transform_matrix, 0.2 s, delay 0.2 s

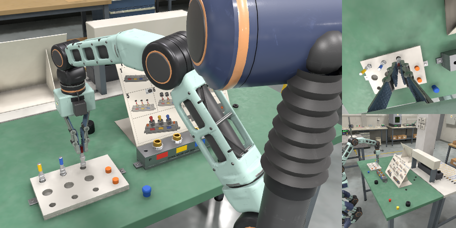R 578 193 100, 1 0 -100, -1 -100 0, 9. Base. Camera -265 410 695, 73 -46 -50, -52 -85 2
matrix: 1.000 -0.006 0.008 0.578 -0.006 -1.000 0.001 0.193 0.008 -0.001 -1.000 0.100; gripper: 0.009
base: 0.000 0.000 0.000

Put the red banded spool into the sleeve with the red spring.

matrix: 1.000 -0.007 0.009 0.564 -0.007 -1.000 0.001 0.138 0.009 -0.001 -1.000 0.144; gripper: 0.000
